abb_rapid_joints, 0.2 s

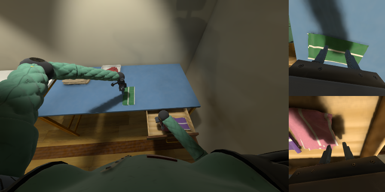R joints -6 24 -28 111 11 -83 24, 522 -184 752, 20 0 -98, -16 99 -4, 36. L joints 82 30 -120 82 86 -55 -35, 821 175 880, 0 0 -100, 100 0 0, 55. Torso joints 918. Base. Camera 138 -4 1670, 61 -4 -79, -6 -100 0
T_ROB_R: MoveAbsJ [-6.5,23.9,-27.7,111.1,11.0,-83.1,23.8], vmax, fine, tool0;
T_ROB_R: g_MoveTo 35.6;
T_ROB_L: MoveAbsJ [81.8,30.3,-119.9,82.2,86.2,-55.2,-34.7], vmax, fine, tool0;
T_ROB_L: g_MoveTo 54.8;
Set_torso [917.6];
Set_base [0.0,0.0,0.0];

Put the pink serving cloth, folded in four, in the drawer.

T_ROB_R: MoveAbsJ [-6.4,23.6,-28.0,108.9,10.6,-81.2,23.5], vmax, fine, tool0;
Set_base [0.0,-0.1,0.0];
